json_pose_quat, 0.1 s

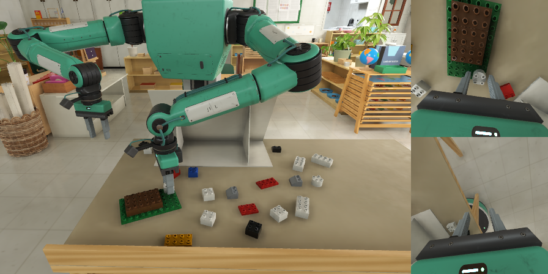R 451 -220 848, 0 0 -100, 4 -100 0, 46. L 562 80 768, 1 0 -100, -82 -58 0, 41. Base. Camera 1081 337 1211, -86 -23 -45, -25 97 -1
{"right": {"position": [0.451, -0.220, 0.848], "rotation": [0.000, 1.000, 0.019, -0.002], "gripper": 0.046}, "left": {"position": [0.562, 0.080, 0.768], "rotation": [0.002, -0.888, 0.459, -0.002], "gripper": 0.041}, "base": [0.000, 0.000, 0.000]}

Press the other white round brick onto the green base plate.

{"right": {"position": [0.451, -0.220, 0.847]}, "left": {"position": [0.558, 0.093, 0.794], "rotation": [0.002, -0.887, 0.461, -0.002]}}
